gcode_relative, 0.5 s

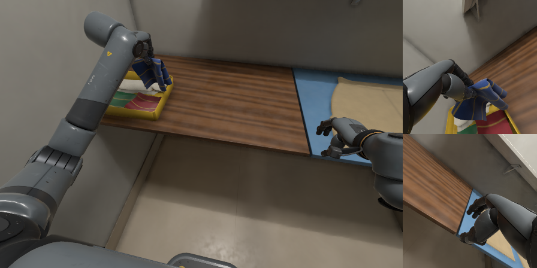R 514 -279 118, 25 0 -97, 97 0 25, 50, tips 17 13 124, 27 80 125, 6 80 125, -13 40 67. L 710 327 210, 30 -2 -95, -95 -1 -30, 0, tips 17 -35 125, 24 -51 125, 6 -51 126, -14 -43 56. Base. Head 11 50. Camera 125 15 547, 62 13 -77, 20 -98 0

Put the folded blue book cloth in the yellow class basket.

T1 G91 G1 X0.0 Y0.0 Z0.0 A0.0 B0.0 C0.0 S50.3
T2 G91 G1 X18.1 Y30.9 Z-16.4 A-0.1 B-2.3 C0.4 S0.0
